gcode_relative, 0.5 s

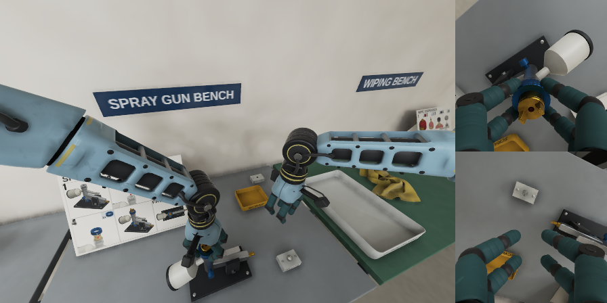R 422 -185 237, 0 0 -100, -60 80 0, 24, tips 19 -20 131, 19 20 131, -19 20 131, -19 -20 131. L 363 36 177, 0 0 -100, 32 95 0, 21, tips 20 18 129, 19 -19 130, -19 -18 130, -19 19 130. Base. Camera 143 -8 634, 84 -6 -54, -7 -100 0

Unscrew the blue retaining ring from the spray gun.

T1 G91 G1 X0.0 Y0.0 Z0.0 A0.0 B0.0 C0.0 S23.7
T2 G91 G1 X-0.6 Y0.1 Z1.3 A0.1 B0.0 C0.2 S6.1
T2 M100 (index) 0.0 0.1 -0.1
